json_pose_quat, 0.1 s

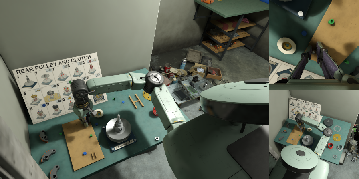R 639 299 878, 0 0 -100, -47 89 0, 14. Base. Camera 51 379 1699, 60 -37 -71, -46 -88 7
{"arm": {"position": [0.639, 0.299, 0.878], "rotation": [0.002, 0.240, -0.971, 0.001], "gripper": 0.014}, "base": [0.000, 0.000, 0.000]}

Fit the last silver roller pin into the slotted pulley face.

{"arm": {"rotation": [0.002, 0.239, -0.971, 0.002], "gripper": 0.008}}
